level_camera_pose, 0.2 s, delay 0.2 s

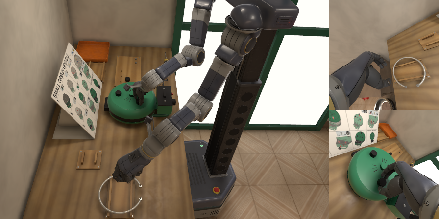R -48 966 1065, 0 100 0, -38 0 93, 31, tips 15 24 124, 23 70 125, 6 70 125, -10 40 66, -22 39 60. L -53 884 581, 0 100 0, 95 0 32, 42, tips 15 -18 124, 23 -75 126, 6 -75 125, -10 -40 66, -21 -39 60. Base. Camera 1092, 5 69 72, 100 -8 0
R488742516500600500462500593031t500500500i500500500m500500500r500500500l500500500 L487721395500600500595500532042t500500500i500500500m500500500r500500500l500500500 B500500500

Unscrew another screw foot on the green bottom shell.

R488742516500600500462500592025t500503501i500497501m500495500 Ll500500499
